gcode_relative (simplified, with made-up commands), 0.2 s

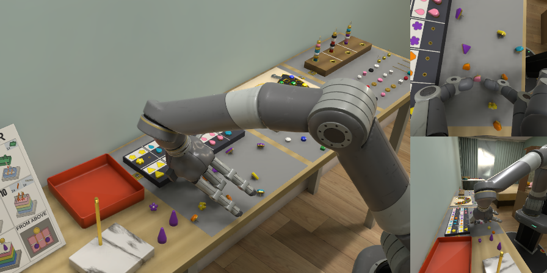R 557 -89 23, -25 -41 -88, -93 34 11, 20, tips 0 -23 158, 30 125 157, 0 21 161, -30 125 157. Base. Camera 217 899 939, 27 -76 -59, -93 -37 5

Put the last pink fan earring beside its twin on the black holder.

G91 G1 X0.2 Y0.0 Z-8.3 A0.0 B0.0 C0.0 S20.1
